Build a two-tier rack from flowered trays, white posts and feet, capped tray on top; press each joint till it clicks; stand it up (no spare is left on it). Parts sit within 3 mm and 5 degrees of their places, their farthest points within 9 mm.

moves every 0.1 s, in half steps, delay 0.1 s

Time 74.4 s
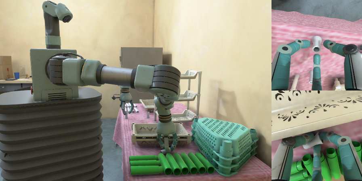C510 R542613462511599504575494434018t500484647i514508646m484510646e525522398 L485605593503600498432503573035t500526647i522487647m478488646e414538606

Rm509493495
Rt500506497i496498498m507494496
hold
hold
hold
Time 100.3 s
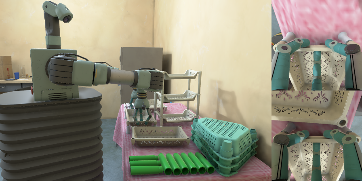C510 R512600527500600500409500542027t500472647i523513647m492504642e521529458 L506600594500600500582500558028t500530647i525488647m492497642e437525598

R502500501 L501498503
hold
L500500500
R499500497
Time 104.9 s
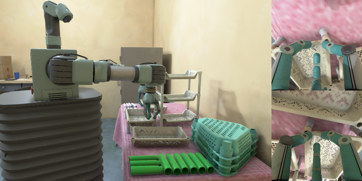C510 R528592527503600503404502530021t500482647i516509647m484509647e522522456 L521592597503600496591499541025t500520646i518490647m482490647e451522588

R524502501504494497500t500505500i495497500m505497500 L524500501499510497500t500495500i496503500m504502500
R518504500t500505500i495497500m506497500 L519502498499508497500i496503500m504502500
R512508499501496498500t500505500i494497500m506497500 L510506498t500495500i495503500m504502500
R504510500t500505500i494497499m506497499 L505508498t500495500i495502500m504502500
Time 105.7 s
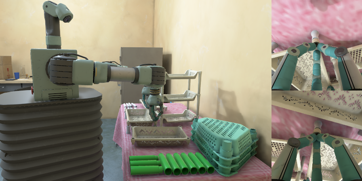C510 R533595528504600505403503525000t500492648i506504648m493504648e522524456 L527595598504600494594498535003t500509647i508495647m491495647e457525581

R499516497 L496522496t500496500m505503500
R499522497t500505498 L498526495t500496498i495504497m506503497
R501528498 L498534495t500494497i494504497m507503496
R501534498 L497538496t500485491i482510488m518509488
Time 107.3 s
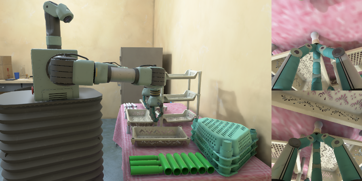C510 R533596528504600505403503525000t500492647i506503647m494503647e522524456 L527596598504600494594498535000t500505646i505497646m494497646e457525582

Ri487493493m512493493
Rt500505498i494497497m506497497
hold
Rt500504498 Lt500477485i471517475m528516476
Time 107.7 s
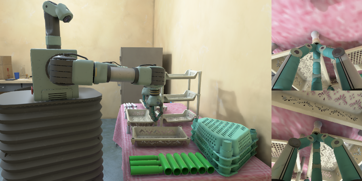C510 R533596528504600505403503525000t500492648i506503647m494503648e522524456 L527596598504600494594498535000t500505646i504497646m494497646e457525581

L494496495t500483489i478513483m521513483
Lt500489493i485508490m513509490
Rm506497496 Lt500496497i494503496m505504496
R499498497 Lt500498498i496501498m503502498
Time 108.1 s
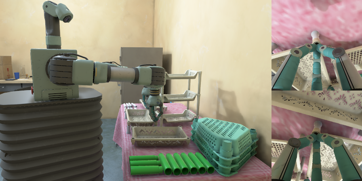C510 R533596528504600505403503525000t500492647i506503647m493503647e522524456 L527596597504600494594498535000t500508646i506496647m492497646e456525582

Ri495496497 Lm503503498
Lm503503498
Rm505497497
R484496496 L480496495502500501500
R459494493499498502500i495497497 L457494492
R436490490497496501500 L431490490504500502500
R416488489496496503500 L411488489504500502500
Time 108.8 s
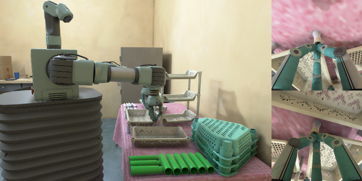C510 R530596528504600505403502525000t500492647i506503647m493503647e522524455 L523596597504600495594498535000t500508646i505496647m492497646e450524588

R401486489496494503500t500504497 L397486487504500502500
R390486488496494504500 L389484485503500504500
R384486487496492504500 L385484485504500504500
R385486485496492504500t500504498 L383484484504500504500
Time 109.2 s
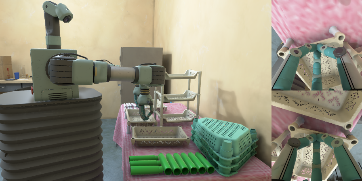C510 R513594526502600503402502521000t500492647i506503647m493503647e522523456 L506594596503600497594498535000t500508646i505496647m492497646e433520601

R388488487496492504500 L385486485504500504500
R407498489m505497497 L406496487
R435514492 L436512490
R466522492499498502500 L466526492501500503500
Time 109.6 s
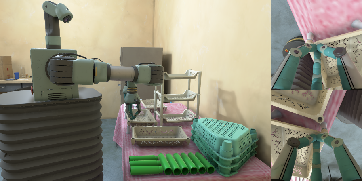C510 R495593525501600501402500517000t500491647i506503647m493503647e520524460 L488592594501600500594499535000t500508646i505496647m492497646e419519607

R487522496 L487530496
R497518496 L497528496m504503498
R499520497 L499526497
R501526498 L498530499
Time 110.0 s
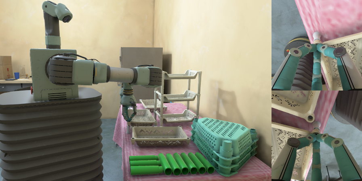C510 R492596524500600501401500517000t500491647i506502647m493503647e520526461 L485596593500600500594499535000t500508646i505496646m493497646e418521607

R503530499t500514492i483491488m517490488 L498534499t500491496i490506494m510506494
R503536499t500523485i473485477m528484477 L498538499t500482489i478513483m522512484
R501540498t500526482i469482471m532482471 L499536497t500474482i469518472m531518472
R501538498t500524484i470483474m530483474 L498536499m531518473
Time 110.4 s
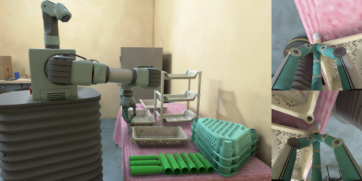C510 R492598524500600501401500517000t500493646i505502646m495502646e519527461 L485598593501600501594499535000t500506645i504496645m494497645e418522607

Rt500521488i474486480m526486480 L496536498t500477485i472518475m529516476
R503528499t500517491i478488485m521489485 L496526498t500480488i476515481m525514481
R503514499t500513494i483491490m517491490 L496512498t500505502i500501502m501500502
R503500499t500509496i488494494m512494494 L496498498t500504502i500502502m502501502
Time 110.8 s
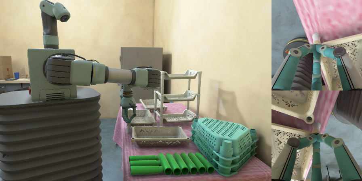C510 R492598524500600501401500517000t500494646i505502646m495502646e519527461 L486598593501600501594498535000t500505645i504496645m494497645e419522607

R501488498t500506498i492496496m508496496 L496486498t500502501i500502501m502500501
R499484497i491495496 L496484498t500489494i488508491m513506491
Rm509495495 Lt500478487i475514479m525513479
R498486495t500508496i489494494m511494494 L496486496t500473482i469518471m531516471
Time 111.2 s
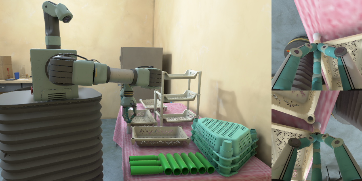C510 R492597525500600500401500517000t500492647i506503647m494503647e520526461 L485597594500600500594500535000t500508646i505497646m494498646e418521607

R498492495t500509495i488493493m512494493 Lt500475483i470517472m530516473
Rt500510495i487493492m513493492 L499494497
Rt500511494i486492491m514493491
Ri485492491m515492491
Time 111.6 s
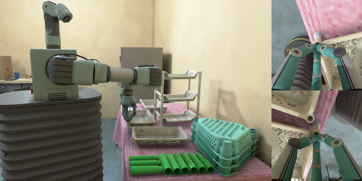C510 R492596524500600500401500517000t500493647i505503647m494503647e520525460 L485596593500600500594500535000t500506645i504497646m494498646e418521607

Rt500512494i484491490m516491490 Lt500479486i474516477m526514477
Rt500505497i493496496m508496496 L501498498t500485491i481512485m519511485
Rt500504498i495497497m506497497 Lt500492495i489508492m511506492
Lt500499499i498503498m503502498
Rt500504498m506497497 L501496498t500500499i499502498m502501498
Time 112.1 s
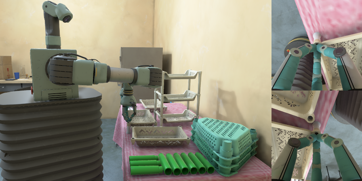C510 R492596524500600500401500517000t500492647i506503648m494503647e520525460 L485596594500600500594500535000t500508646i506497646m493498646e418521607

Lm502501498
Rm505497497
hold
R500494496t500504498i495497497 L498492495500502500500i498502499m502501499
R503470490500494500500t500498499i501500498m499501498 L499472488500504500500t500504500i504499500m497498500
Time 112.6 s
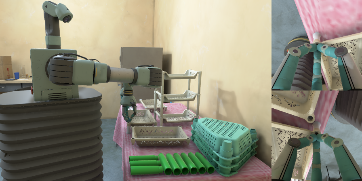C510 R492596524500600500401500517000t500492647i506503647m493503647e520525460 L486596594500600500594500535000t500509646i506497646m492497646e418521607

R508448475500484500500t500488499i512506499m489506499 L498454472500512500500t500514501i514493501m487492501
R518434446500462500500t500482499i517510499m484510499 L497448438500530500500t500520501i520490501m482489501
R528436418500440500500m485509500 L495456406500546500500
R537440398500426500500 L495464384500558500500i510494500
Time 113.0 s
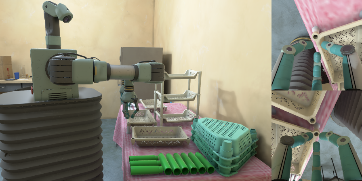C510 R495587517500600500400500498029t500476646i519511646m481510646e523517453 L485589586500600500598500521035t500527647i522489647m478489646e419516607

R540442393500422500500 L495468375500562500500t500502500i503497500m497497500
R538442392498420499500 L495468375500562500500
R538442392498420499500t500501500i500500501m500500501 L495468375500562500500
R538442392498420499500i499500500 L494470377500562500500
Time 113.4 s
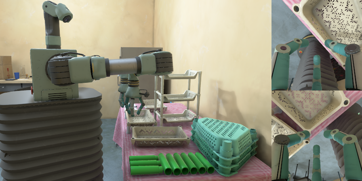C510 R502577499500600500412500453037t500473646i523513646m477513646e527506435 L485584564500600500599500485042t500529647i525486647m475486647e427513604

R537446400500426500500m501500500 L495472384500558500500
R523462431500448500500 L495480420499540502500t500499500i499500500m501500500
R511480465
hold
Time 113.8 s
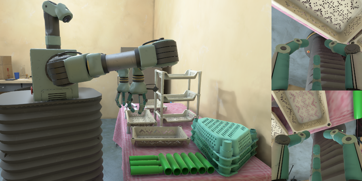C510 R507570486500600501432501427036t500474646i522513646m478513646e527499420 L484580549500600501591500459041t500528647i525486647m475486646e436510599

L497498501498502499500
hold
hold
hold
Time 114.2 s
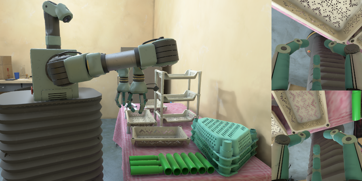C510 R507570486500600500433500426036t500474646i522513646m478513646e527499420 L484580549500600500591500458040t500528647i524486647m476486646e436510599

hold
B501504498
R498498499 B502511495
B504519491
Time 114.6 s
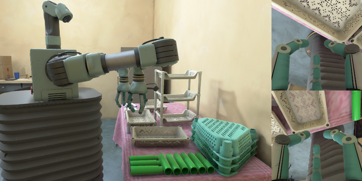C510 R506570487500600501432500427036t500474646i522513646m478513646e526499421 L485580550500600500591500458040t500528647i524486647m476486646e436510601

B505527488
B507534485
B508540482
B510546479
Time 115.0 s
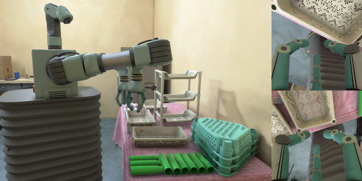C510 R503570498500600500428500430036t500474646i522513646m478513646e520499430 L485580562500600500588500453040t500528647i524486647m476486646e438510613

B511552477
B512557474
B513561472
L497498501 B514564471
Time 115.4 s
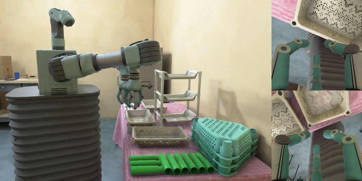C510 R500570514500600500423500436036t500474646i522513646m478513646e512499444 L486580580500600500584500447040t500528647i524486647m476486646e444510633

B515567470
B515569469
B516571468
B516571467
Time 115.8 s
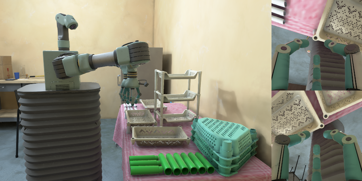C510 R497570532500600500418500442036t500474646i522513646m478513646e503499464 L489580599500600500580500440040t500528647i524486647m476486646e452510658

B516571467
B515569468
B515567470
B514565471
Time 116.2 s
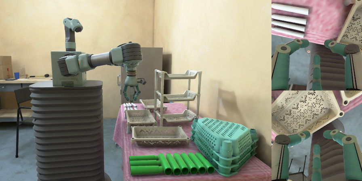C510 R496570556500600500413500451036t500474646i522513646m478513646e495499484 L495580623500600500573500432040t500528647i524486647m476486646e464510682

B513561472
B512557474
B511552477
B510546479
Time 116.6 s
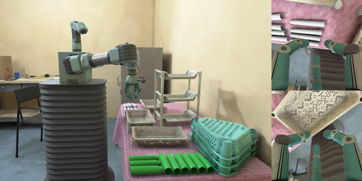C510 R497570570500600500410500457036t500474646i522513646m478513646e490499501 L501580637500600500568500427040t500528647i524486647m476486646e475510702

B508540481
B507534485
B505527488
B504519491
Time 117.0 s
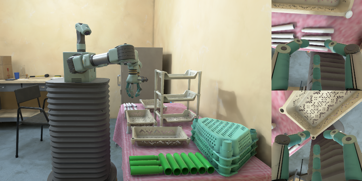C510 R498570581500600500407500462036t500474646i522513646m478513646e488499512 L505580648500600499565500424040t500528647i524486647m476486646e482510713

B502511494
hold
hold
hold
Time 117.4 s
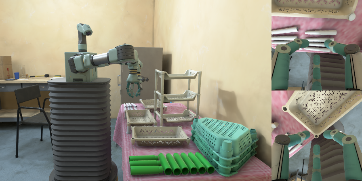C510 R498570582500600500407500463036t500474646i522513646m478513646e488499514 L506580648500600500564500423040t500528647i524486647m476486646e484510714

hold
hold
hold
hold
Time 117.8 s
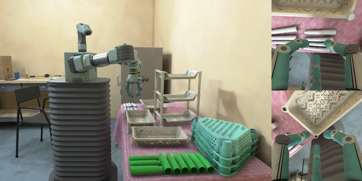C510 R499570582500600500407500463036t500474646i522513646m478513646e488499514 L506580649500600500564500423040t500528647i524486647m476486646e483510715

hold
L498504499
L499540502
L502582505
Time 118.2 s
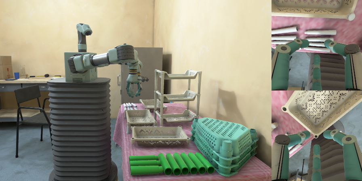C510 R498570582500600500407500463036t500474646i522513646m478513646e488499514 L506584649500600500564500423040t500528647i524486647m476486646e483511715

L503608508
L503606508500498500500
L500572504
hold
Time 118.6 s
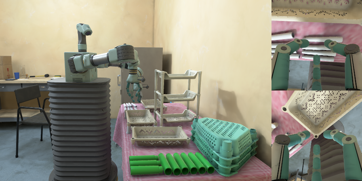C510 R499570582500600500407500463036t500474646i522513646m478513646e488499514 L506600650499600500565500424040t500528647i524486647m476486646e484522714

L498508499501500498500
hold
hold
hold
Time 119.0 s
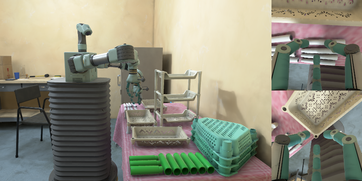C510 R498570582500600500407500463036t500474646i522513646m478513646e488499514 L507601650500600500565500424040t500528647i524486647m476486646e484523714

hold
hold
L497496501
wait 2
L497514501
L497532501
L497548501
